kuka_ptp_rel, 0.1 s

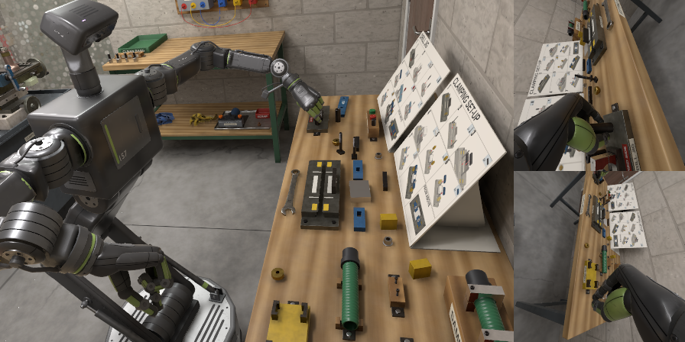R joints 83 86 -62 95 110 -74 -65, 452 -450 202, 35 -20 -91, 40 91 -4, 0, tips 14 37 123, 18 48 125, 6 44 68, -10 41 60, -22 40 55. L joints 82 88 -93 86 117 -36 -82, 491 530 46, 43 30 -85, -59 81 -1, 9, tips 16 -29 125, 16 -60 126, 7 -45 63, -10 -43 55, -22 -41 51. Torso joints 383. Base. Camera 795 -768 703, -34 77 -54, 94 33 -12

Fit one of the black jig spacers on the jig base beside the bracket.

L: PTP_REL {A1 0.07, A2 0.03, A3 0.08, A4 -0.05, A5 0.01, A6 -0.16, A7 -0.01}
L: GRIP(14.1)
L: SET_thumb({thumb_x 0.0, thumb_y 2.5, thumb_z -0.3})
L: SET_index({index_x 0.0, index_y -3.1, index_z -0.1})
L: SET_middle({middle_x 0.0, middle_y 0.0, middle_z 1.0})
L: SET_little({little_x -0.2, little_y 0.0, little_z 0.9})
